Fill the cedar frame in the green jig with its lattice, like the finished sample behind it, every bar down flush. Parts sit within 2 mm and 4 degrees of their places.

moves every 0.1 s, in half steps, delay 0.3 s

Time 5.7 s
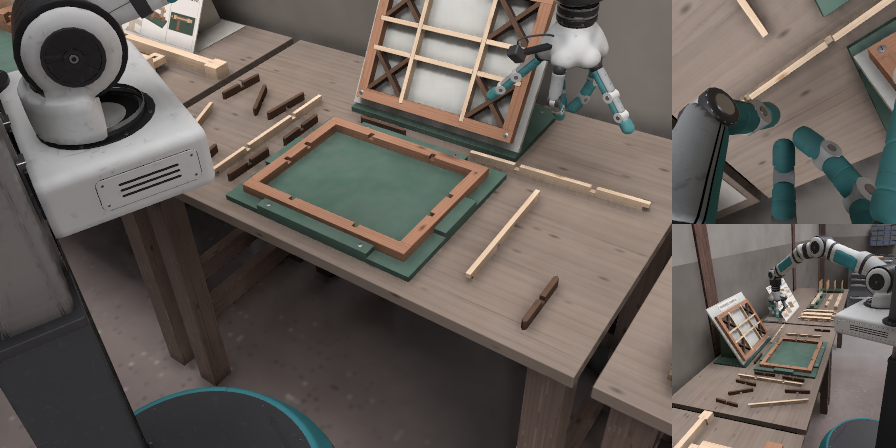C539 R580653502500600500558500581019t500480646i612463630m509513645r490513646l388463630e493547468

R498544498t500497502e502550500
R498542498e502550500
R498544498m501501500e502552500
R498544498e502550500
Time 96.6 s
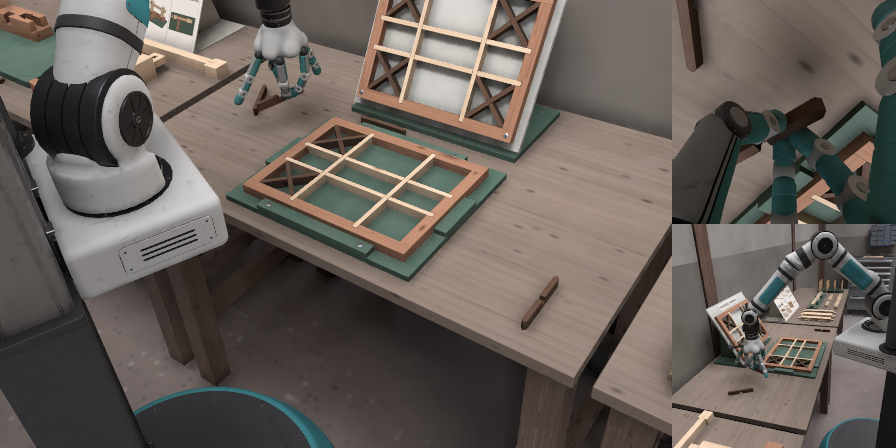C539 R464672568502600502554500416005t500489646i590471645m506509646r494509646l402468641e438539495

R575498417498520498500
R580498423498520498500
R584498427500518498500
R586498431500518498500
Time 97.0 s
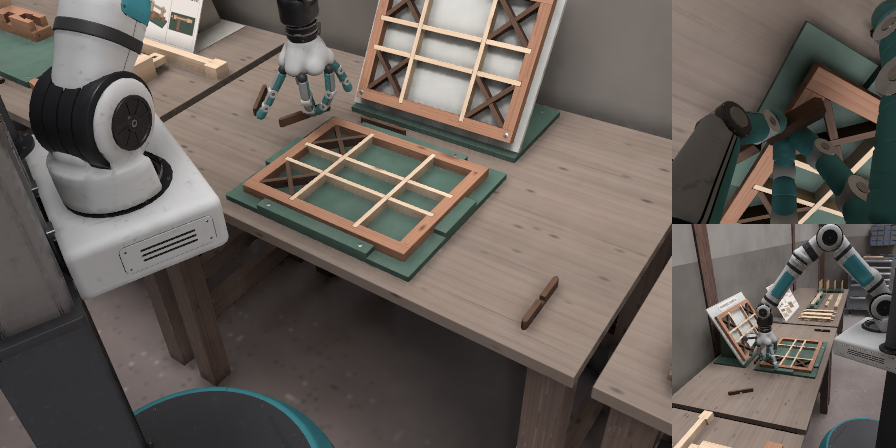C539 R476672551503600502542501409005t500489646i590471645m506509646r494509646l402468641e442535488

R588498435500518498500
R591498439500516498500
R593498438500512498500
R593498438500512498500
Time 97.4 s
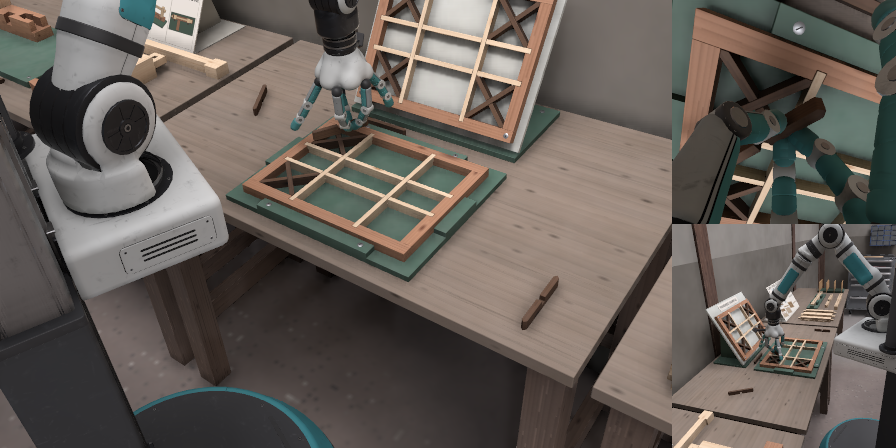C539 R494672536504600501529500404005t500489646i590471645m506509646r494509646l402468641e450534481

R590498437500512498500
R588498435500510498500
R582500435500508498500
R570504438500506498500
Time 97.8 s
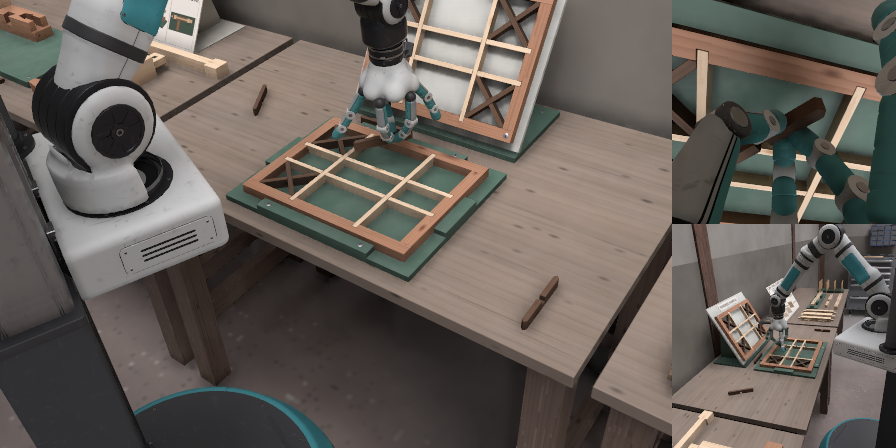C539 R514672523504600501519500402005t500489646i590471645m506509646r494509646l402468641e458535476

R551506451
R532508468t500518488i499500500r510484488l499500499
R515508481
hold
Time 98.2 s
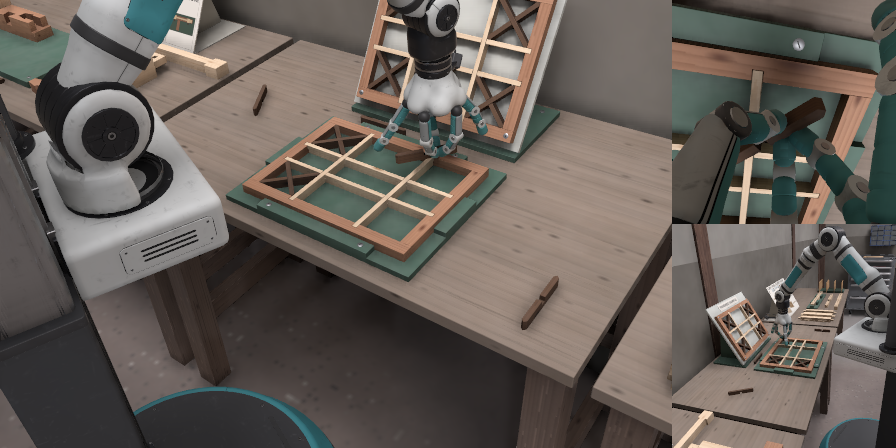C539 R531673510505600501513500401005t500489646i590471645m506509646r494509646l402468641e467538470

hold
R500498498
R500498498
R500502500498500500500
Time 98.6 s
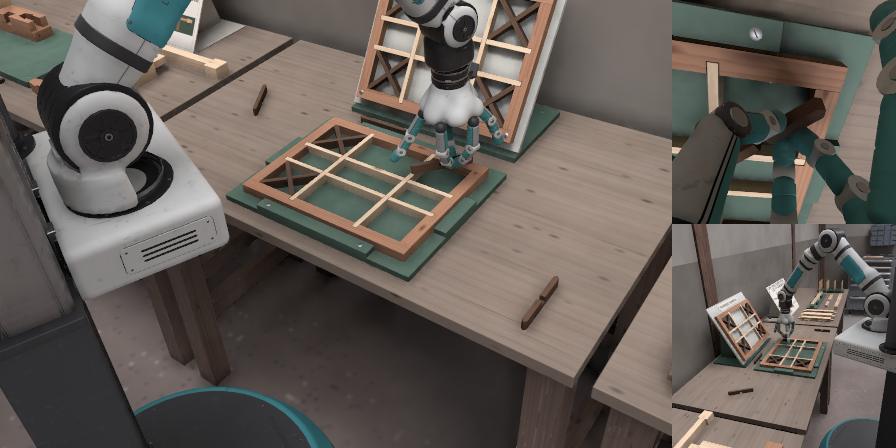C539 R536675505505600501513500401005t500489646i589471645m506509646r494508646l404469643e470540469

R500506502494498498500
R500512502494498498500
R498514500
R496510498
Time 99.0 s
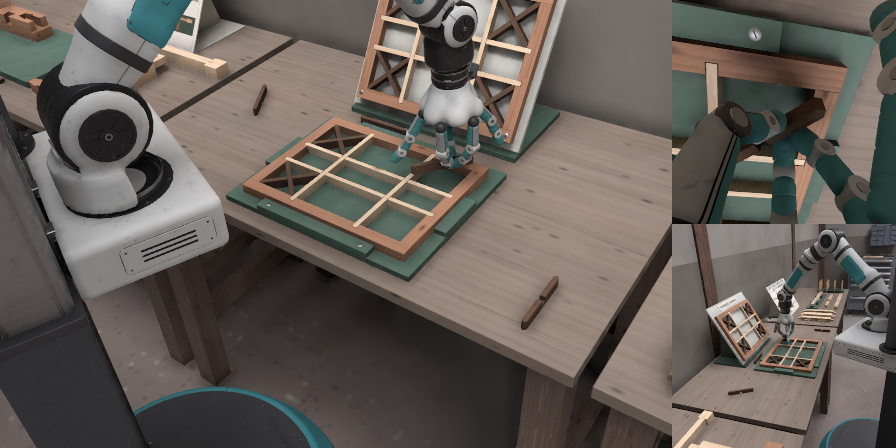C539 R536675505505600500513499401005t500489646i589471645m506509646r494508646l405469643e470540469

R494504496
R494502496500500502500
R498502498500498504500
R502504500498498506500
